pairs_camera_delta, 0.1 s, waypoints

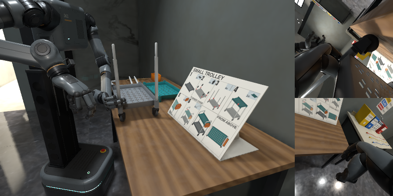R -226 48 559, -1 94 35, 90 15 -40, 50, tips 17 13 123, 27 80 125, 6 80 125, -13 40 66. L -118 17 804, 96 -15 -23, 17 -36 92, 0, tips 15 -46 120, 24 -52 124, 6 -51 122, -14 -43 56. Base. Camera 413, 0 -94 -35

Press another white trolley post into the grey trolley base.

R: position x=+2 y=+1 z=-1 rotation rx=+0.1 ry=+0.0 rz=+0.1 grip=-1 thumb thumb_x=+0 thumb_y=+0 thumb_z=+0 index index_x=+0 index_y=+0 index_z=+0 middle middle_x=+0 middle_y=+0 middle_z=+0 ring ring_x=+0 ring_y=+1 ring_z=-1 | L: position x=+0 y=+6 z=+5 rotation rx=+0.3 ry=+0.4 rz=-0.8 thumb thumb_x=+6 thumb_y=-26 thumb_z=-14 index index_x=-1 index_y=+17 index_z=-8 middle middle_x=+0 middle_y=+11 middle_z=-6 ring ring_x=+0 ring_y=+0 ring_z=+0 | base forward=+0 left=+0 turn_left=+0.0
